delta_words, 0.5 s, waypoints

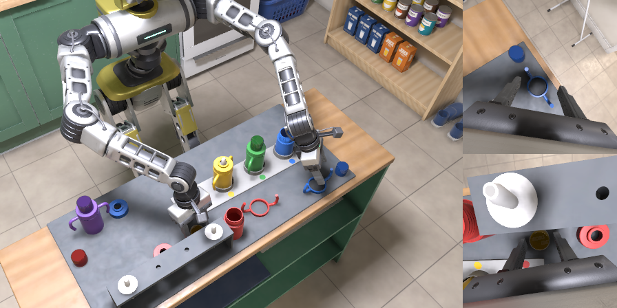R -53 1140 616, 16 97 -17, -73 0 -68, 54. L 316 1092 800, 45 89 -9, -19 0 -98, 74. Base. Camera 1185, 3 79 61, 100 -4 0

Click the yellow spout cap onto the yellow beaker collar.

R down 12 tipaway 0 close 54 L right 0 B500500500
